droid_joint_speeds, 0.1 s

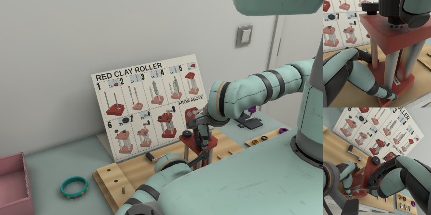R joints 67 61 -69 136 86 -121 147, 398 -173 162, -1 1 -100, 95 -32 -1, 21, tips 11 22 105, 18 56 106, 3 55 106. L joints 38 3 -56 85 21 -60 107, 435 -175 36, -1 -68 -74, -100 -1 2, 76, tips 14 6 104, 19 -82 107, 6 -84 107. Torso joints 322. Base. Camera -91 240 614, 76 -45 -48, -51 -86 0

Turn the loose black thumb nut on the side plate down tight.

[-0.80, 0.45, 0.73, 0.27, -1.26, 1.44, -2.69, 0.71, 0.000, 0.000, 0.000, 0.001, 0.010, 0.002, -0.001, 0.011, 0.002, 0.00, -0.01, 0.00, 0.00, -0.01, -0.01, 0.01, 0.24, 0.000, 0.000, 0.000, 0.000, 0.000, 0.000, 0.000, 0.000, 0.000, 0.000, -0.001, 0.000, -0.01]
